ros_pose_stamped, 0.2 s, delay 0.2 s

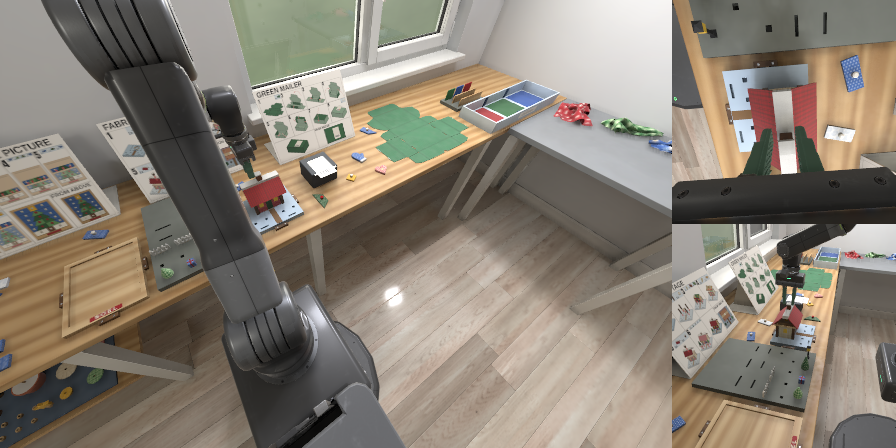R 563 -134 183, 1 0 -100, 100 1 1, 25. Base. Camera -106 -42 706, 51 -33 -80, -54 -84 0
pose: {position: {x: 0.5632, y: -0.1345, z: 0.1831}, orientation: {x: 0.705, y: 0.710, z: 0.004, w: 0.006}}
gripper: {position: 0.0250}
base: {forward: 0.0000, left: 0.0000, turn_left: 0.000}

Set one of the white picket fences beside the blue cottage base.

pose: {position: {x: 0.5591, y: -0.0437, z: 0.1640}, orientation: {x: 0.704, y: 0.710, z: 0.004, w: 0.006}}
gripper: {position: 0.0219}
